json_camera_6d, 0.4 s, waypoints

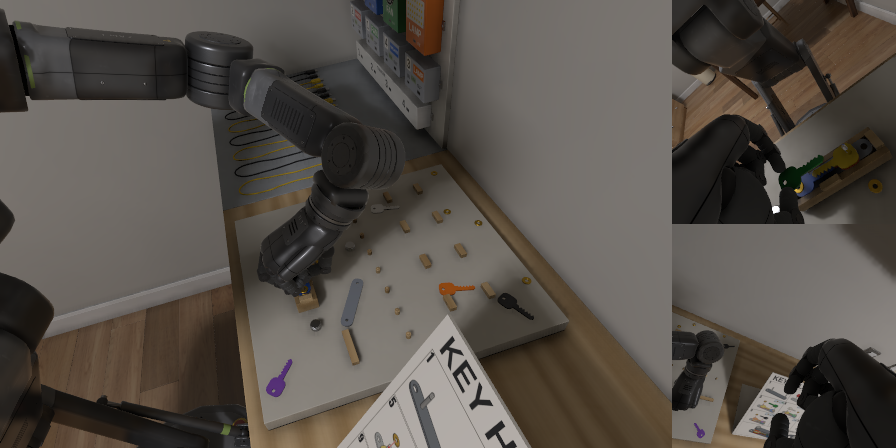R -177 -182 170, 11 71 70, 99 -9 -8, 11, tips 18 29 106, 17 65 108, 6 44 74, -10 40 66, -21 39 60. L -50 83 579, 12 70 70, 96 -27 10, 8, tips 18 -30 107, 18 -62 108, 6 -45 63, -10 -43 56, -22 -42 50. Base. Camera 533, -12 -70 -70
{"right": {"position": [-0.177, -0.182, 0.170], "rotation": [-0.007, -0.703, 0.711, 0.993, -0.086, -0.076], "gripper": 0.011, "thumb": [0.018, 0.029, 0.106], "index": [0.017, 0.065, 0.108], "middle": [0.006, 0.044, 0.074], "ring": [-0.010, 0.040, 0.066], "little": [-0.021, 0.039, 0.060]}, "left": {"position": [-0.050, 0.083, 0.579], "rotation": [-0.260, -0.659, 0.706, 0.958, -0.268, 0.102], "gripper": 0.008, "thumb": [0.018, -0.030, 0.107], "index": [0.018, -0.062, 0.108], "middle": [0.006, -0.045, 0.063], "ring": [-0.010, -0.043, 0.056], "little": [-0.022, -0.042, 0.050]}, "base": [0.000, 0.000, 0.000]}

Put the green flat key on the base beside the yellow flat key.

{"right": {"position": [-0.177, -0.182, 0.170], "rotation": [-0.007, -0.704, 0.711, 0.993, -0.086, -0.076], "gripper": 0.011, "thumb": [0.018, 0.028, 0.106], "index": [0.017, 0.065, 0.108], "middle": [0.006, 0.044, 0.075], "ring": [-0.010, 0.041, 0.066], "little": [-0.020, 0.039, 0.060]}, "left": {"position": [-0.050, 0.086, 0.584], "rotation": [-0.259, -0.659, 0.706, 0.958, -0.268, 0.101], "gripper": 0.000, "thumb": [0.019, -0.036, 0.104], "index": [0.019, -0.056, 0.106], "middle": [0.007, -0.045, 0.063], "ring": [-0.010, -0.043, 0.056], "little": [-0.022, -0.042, 0.050]}, "base": [0.000, 0.000, 0.000]}
